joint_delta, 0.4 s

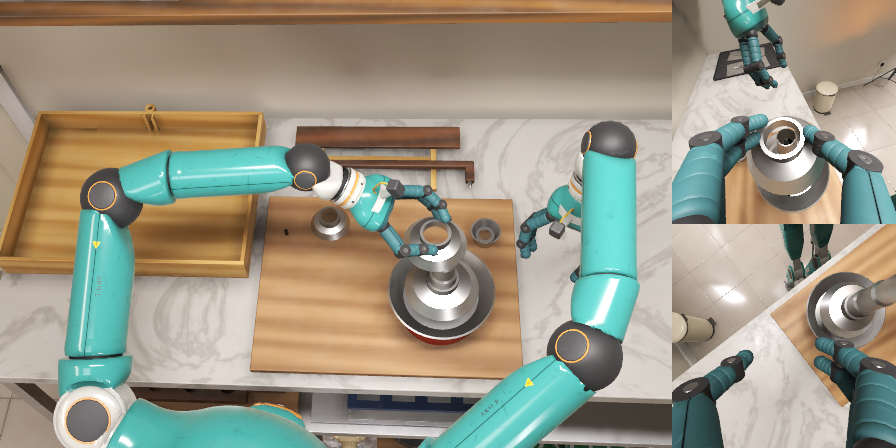R joints 143 71 -117 57 132 -115 -57, 504 -374 1120, -32 12 -94, 36 93 0, 67, tips 0 -43 145, 12 42 146, -12 41 146. L joints 135 45 -84 89 137 -36 55, 483 -183 1164, 4 -84 -53, -99 4 -13, 41, tips 0 29 145, 12 -25 146, -12 -32 147. Torso joints 415. Base. Camera -143 -283 2282, 46 20 -86, 28 -96 -7

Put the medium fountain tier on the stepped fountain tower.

R500500500500500500500501t500500500i500500500m500500500 L486467474509464547521487t500498499i500498500m500506499
